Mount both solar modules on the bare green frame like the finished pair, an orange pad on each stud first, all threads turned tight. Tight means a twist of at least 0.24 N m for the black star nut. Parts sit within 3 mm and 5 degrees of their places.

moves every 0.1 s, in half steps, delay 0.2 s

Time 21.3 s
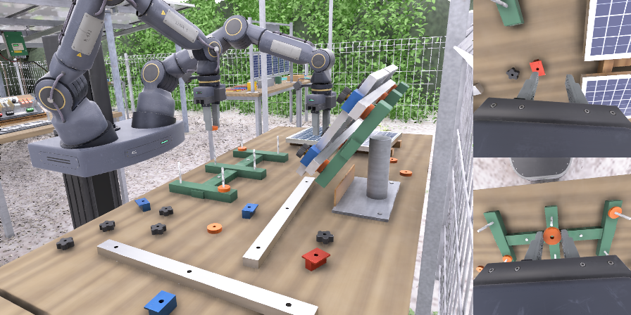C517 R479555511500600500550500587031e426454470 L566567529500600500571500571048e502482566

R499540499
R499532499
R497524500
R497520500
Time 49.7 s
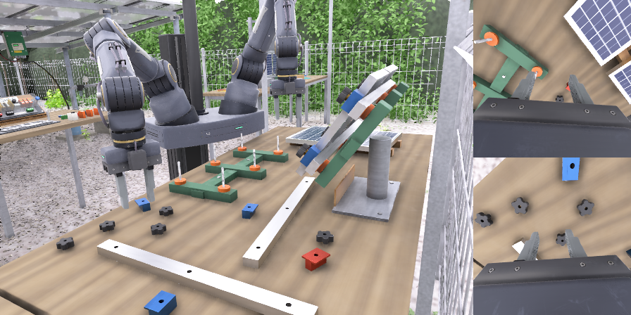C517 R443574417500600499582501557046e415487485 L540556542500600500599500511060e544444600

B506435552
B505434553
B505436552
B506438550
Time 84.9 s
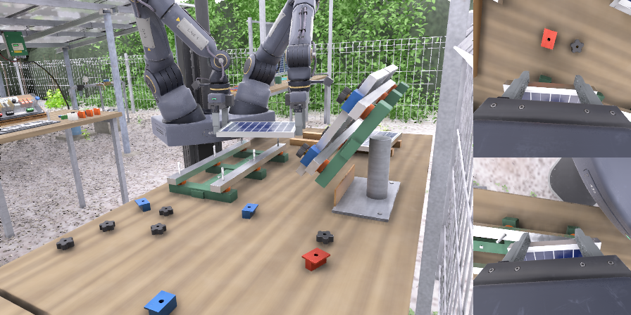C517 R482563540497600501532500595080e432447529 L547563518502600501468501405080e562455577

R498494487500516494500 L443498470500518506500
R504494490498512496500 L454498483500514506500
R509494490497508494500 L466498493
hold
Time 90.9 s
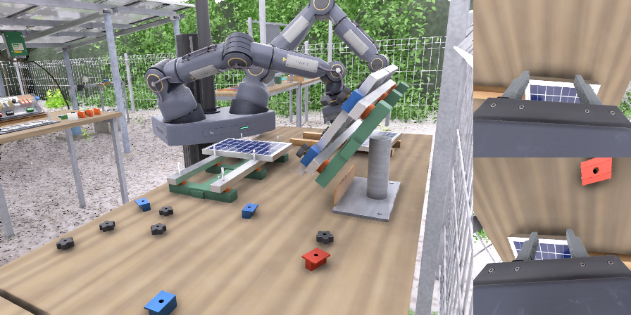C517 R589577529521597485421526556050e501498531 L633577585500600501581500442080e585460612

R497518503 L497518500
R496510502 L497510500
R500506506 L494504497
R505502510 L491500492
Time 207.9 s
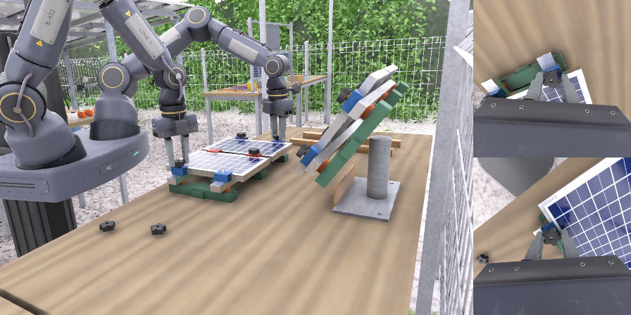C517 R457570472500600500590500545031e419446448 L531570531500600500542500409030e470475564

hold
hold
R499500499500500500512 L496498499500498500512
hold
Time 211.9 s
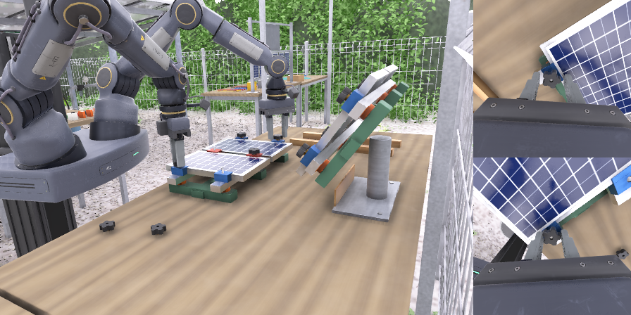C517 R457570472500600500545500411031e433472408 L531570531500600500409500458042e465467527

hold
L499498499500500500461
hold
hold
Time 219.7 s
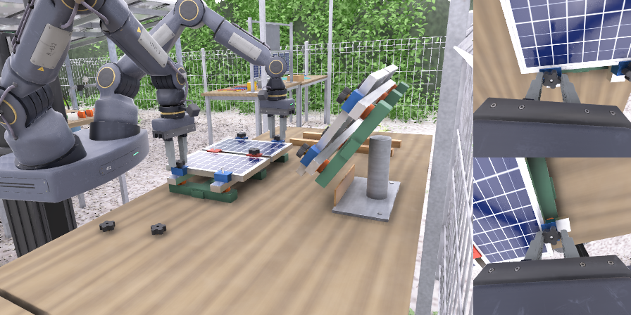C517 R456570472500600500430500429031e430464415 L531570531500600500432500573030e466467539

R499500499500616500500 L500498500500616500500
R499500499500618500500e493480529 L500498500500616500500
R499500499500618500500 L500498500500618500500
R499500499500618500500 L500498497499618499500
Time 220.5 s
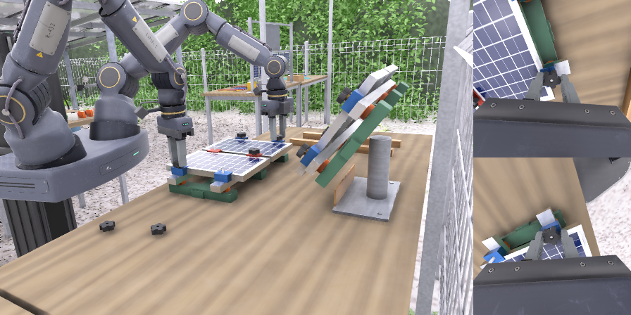C517 R457570472501600500445500584031e426454429 L531570532500600500586500552030e468469553

R497500500501616501500 L498498496500616497500
R497500500500616500500e492488533 L497498497500616500500
R497500500500616500500 L497498497500616500500
R497500500500604500500 L497498497499604499500
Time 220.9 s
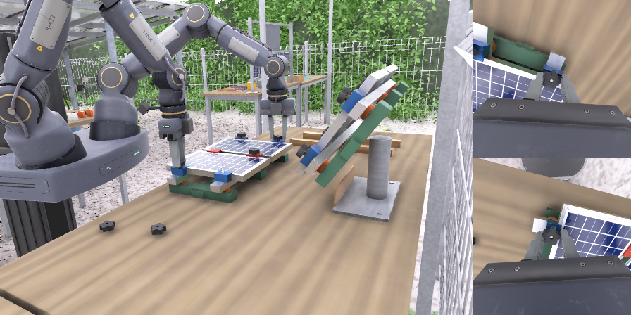C517 R457570472500600500532500595031e423450438 L531570531500600500594500465030e469472559

R497500500501584499500 L497498497499586499500
R497500500501560499500 L497498497500560500500
R496500502501538501500 L497498497500538500500
R496500502501522501500 L497498497500522500500
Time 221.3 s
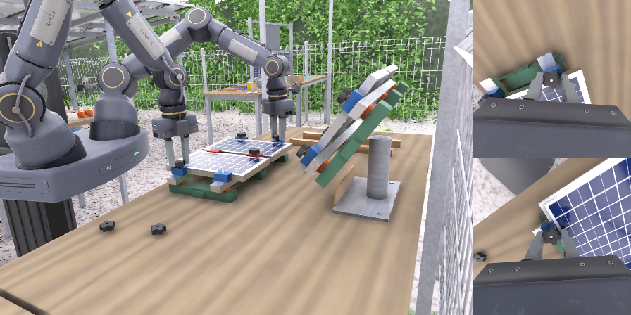C517 R457570472501600500585500552031e421447445 L531570531500600500549500413030e470475564

hold
L499498499
hold
hold
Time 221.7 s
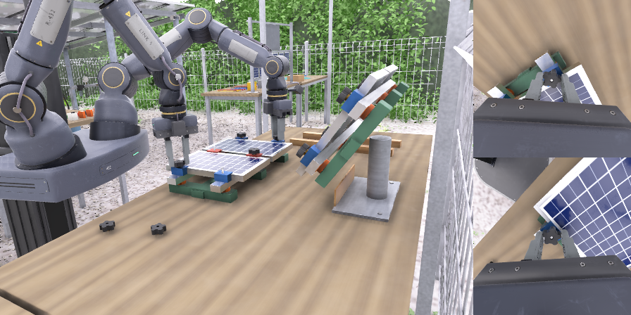C517 R457570472500600500591500541031e420447446 L531570531500600500538500407031e470475564

R497500500500522500500 L499498499499514499500
R497500500500542500500 L499498499499526499500
R499500499500538500500 L499498499500526500500
R499500499501524499500 L497498497501520499500
R500500500501514499500 L497498497501514499500
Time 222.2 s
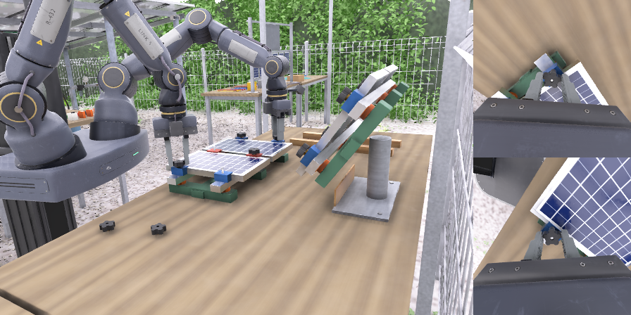C517 R457570472500600500597500523032e420447448 L531570531500600499527500404032e470476565

hold
hold
R500500500500520500500 L497498497499514499500
R500500497500536500500 L497498497499524499500
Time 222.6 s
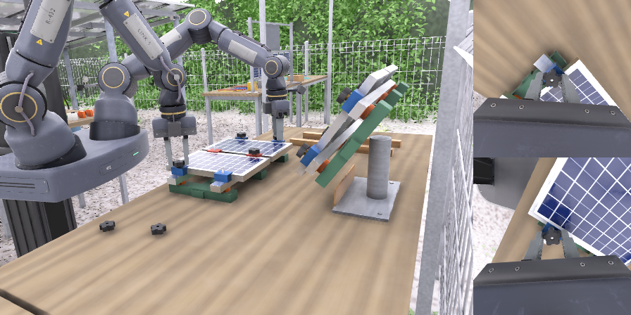C517 R457570472500600500599500515032e419446449 L531570531500600500520500402031e470476565

R500498500500534497500 L499498499500526500500
R500498500500522497500 L500498497500520500500
R501498499501512499500 L498498496500512500500
hold
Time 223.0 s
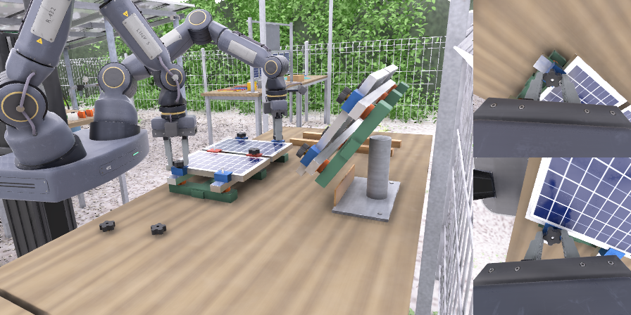C517 R457570472500600500600500494031e418446452 L531570531500600500505500400031e470476566

hold
R499500499500500500500
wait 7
R499500499500500500512 L498498496497500500512
hold
hold
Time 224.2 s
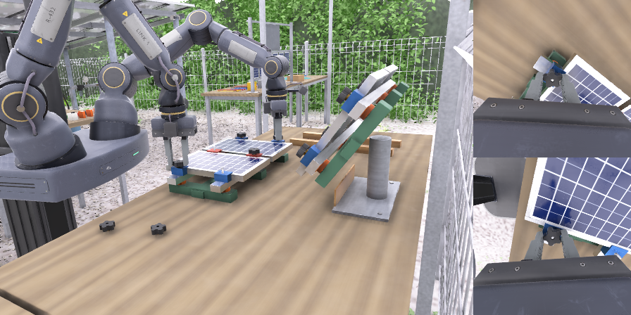C517 R457570472500600500600500491031e418446452 L531570531500600500502500400031e470476566

L498498496500500500500
hold
R496498499 L497498500
hold
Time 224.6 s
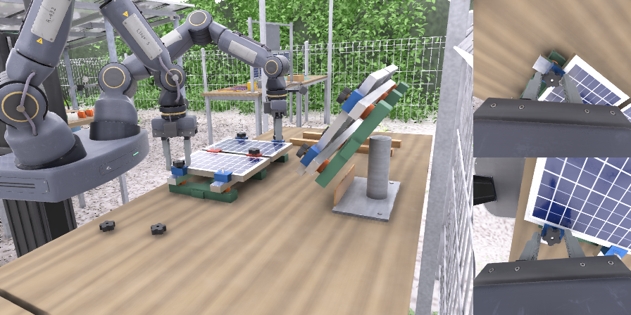C517 R457570472500600500600500491043e418446452 L531570531500600500502500400042e470477566

R499498499500472497500 L497498500499472499500
R500498500500426497500 L499498499500426500500
R500498500500398500500 L499498499500398500500
R499500499500390500500 L499498499500390500500
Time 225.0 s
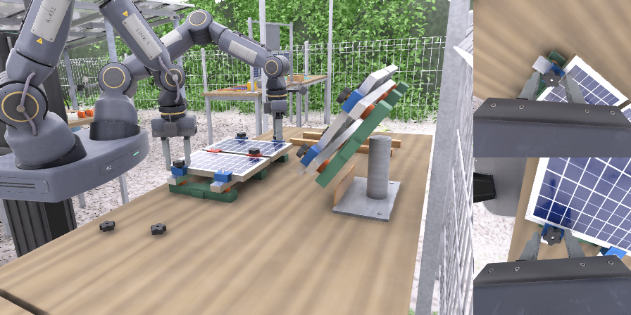C517 R457570472500600500600500499043e418446451 L531570531500600499510499400043e470476566

R497500500500390500500 L497498500500390500500
R497498500500388500500 L499496501500388500500
R497498500499392499500 L499498501500390500500
R496500499499392499500e515516460 L499498501500390500500
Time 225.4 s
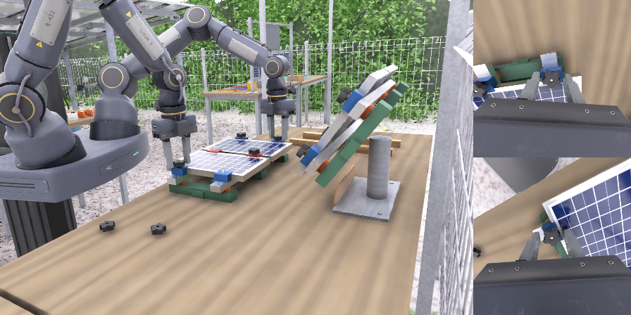C517 R457570472500600500570500572043e421448443 L531570531500600500579500438043e469473561

R496500499500388500500 L497498500500388500500
R497500497500390500500 L499498499499390501500
R497500500500390500500 L497498500499388501500
R497498500500392500500 L496498502500392500500
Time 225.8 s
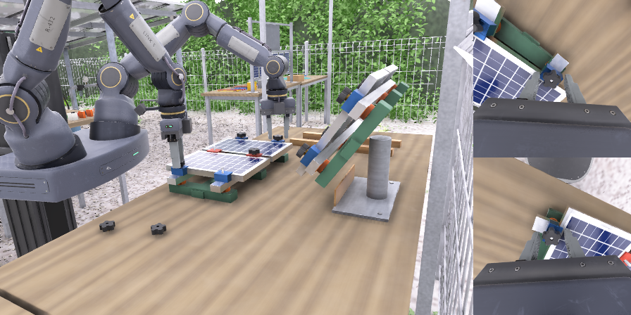C517 R457570472501600500494500600043e424451434 L531570531500600500599500517043e468470556

R497498500500388500500 L496498499500390500500
R497500497499390499500 L496498499500390500500
R497500497499392499500 L497498500500390500500
R497498500500390500500 L497498500499390501500
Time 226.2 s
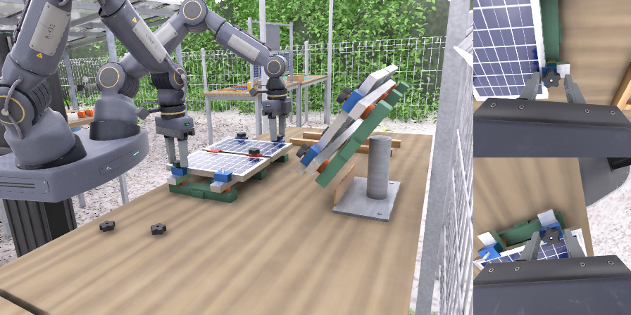C517 R456570472500600500421500562043e426455427 L531570532500600500553500585043e468468550

R499498499500390500500e512528463 L497498500499390501500
R499500499500390500500 L497498500500390500500
R499500499500390500500 L497498497500390500500
R499498499499390499500 L496500499500390500500
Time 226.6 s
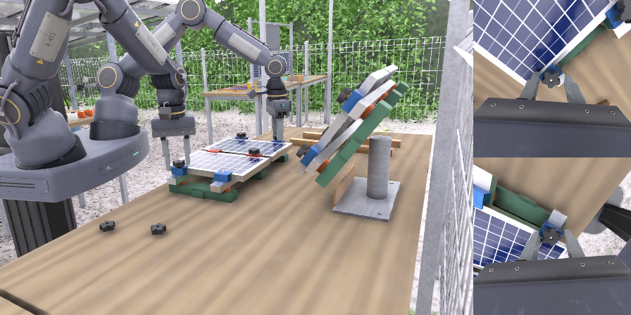C517 R456570472500600500400500494043e429460420 L531570532500600499483501599043e467467543

R499500499499390499500 L497500500500392500500
R497500500500390500500 L497498500500392500500
R500498500500390500500e510532471 L499498499499390501500
R500498500500392500460 L497498497499390501460
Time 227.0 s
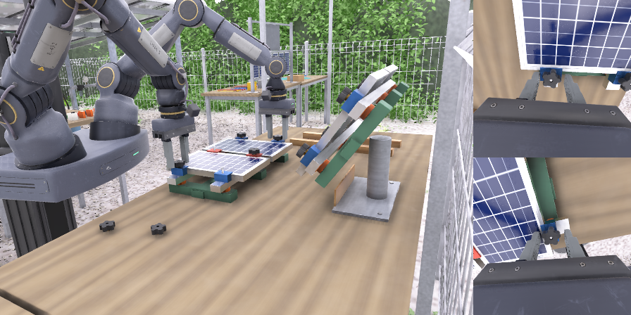C517 R457570472500600500438500422043e431465414 L531570531500600500415500553043e466466536

R499500499500420500460 L499498499500418500460
R497500500500464500460 L497498500501464499460
hold
L497498500500500500460
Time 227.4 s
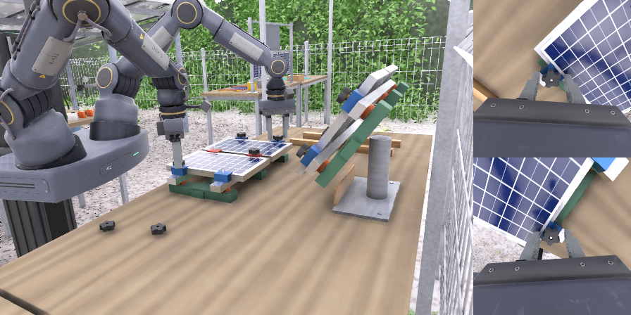C517 R457570471500600500518500402043e432471409 L531570531500600499404500471043e466467529

R498498496499502499468
hold
R498498496500514500500 L494500500499514501500
R498498496500532500500 L494500500499532501500
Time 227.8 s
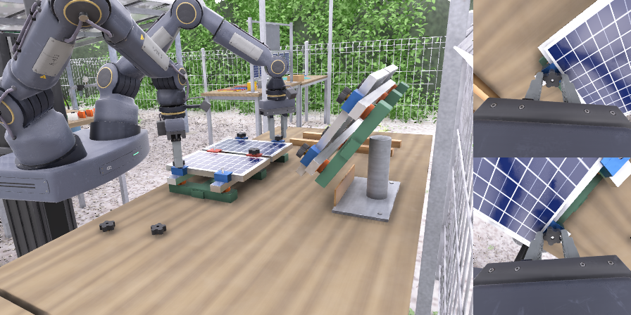C517 R457570472500600500522500403031e433471409 L531570531501600500406501467031e465467528

R498498496499536499500 L494500500501538501500
R497498494499530499500 L494500497501530501500
R498498496500520500500 L493498496500518500500
hold
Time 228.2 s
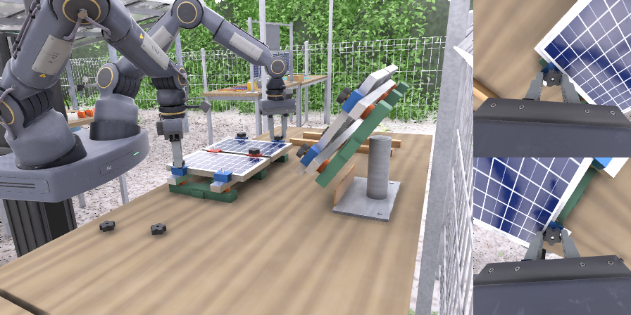C517 R457570472501600501506501400032e432469410 L531570532501600500401501483031e466467530

L494498497499506501500
hold
hold
R498498496499514499500 L493498496501510501500
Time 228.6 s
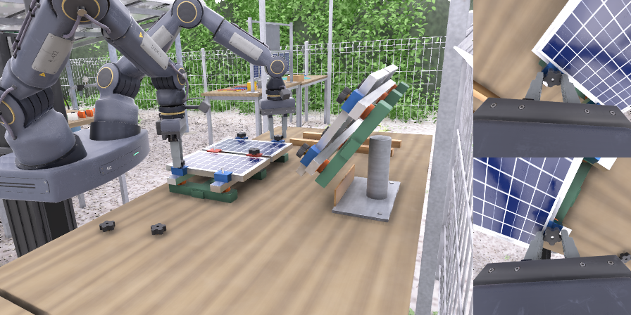C517 R457570472500600501499501400032e432469410 L531570532501600500401501490031e465467531

R498498496499528499500 L494498497501518501500
R498498496500532500500 L494498497499522501500
R498498496500528500500 L494498497499524501500
R497500497500520500500 L494500497500518500500
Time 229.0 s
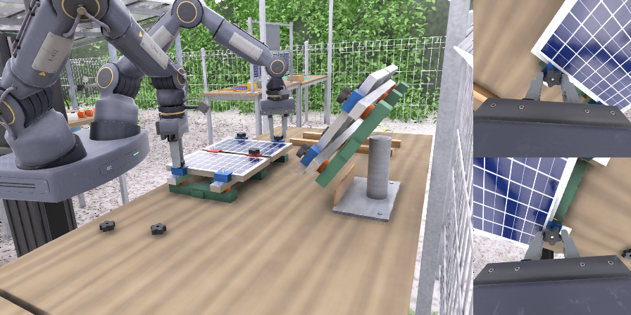C517 R457570472501600500490501400032e432468411 L531570532501600500400501495031e466467531

hold
hold
R499500499499520501500 L494500497500524500500
R499500499499538501500e502498504 L496498499500540500500
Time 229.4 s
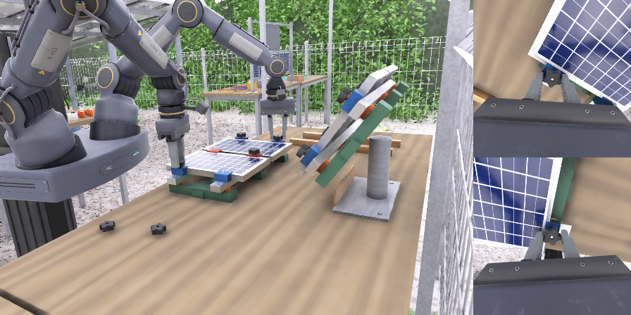C517 R457570472501600501477501403032e431467412 L531570532501600500400501505031e466467532

R499498499500536500500 L496498499500538503500
R499498499500524500500 L496498499501526501500
R497498500500512500500 L496498499500514500500
R499498499
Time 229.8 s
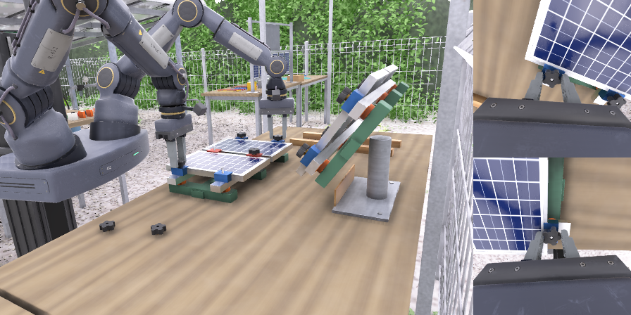C517 R457570472500600500458500409031e431466413 L531570531500600500403500524031e466467534

L497498500
hold
R499498499499504499500 L497498500500504500500
R499498499499516499500 L497498500500520500500
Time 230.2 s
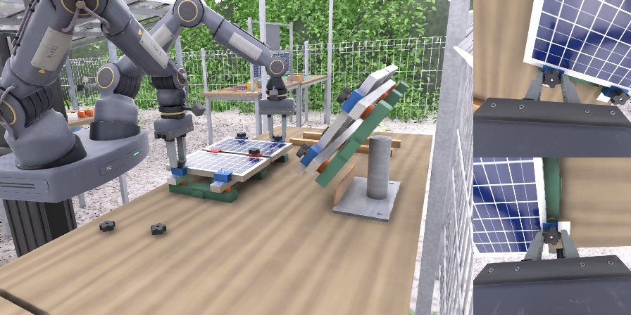C517 R456570472500600500454500411031e431466413 L531570531500600499405500530031e466467535

R499498499500530500500 L497498500500536500500
R499498499500530500500 L497498500500534500500
R496498499500522500500 L497498500500522500500
L499498499500514500500
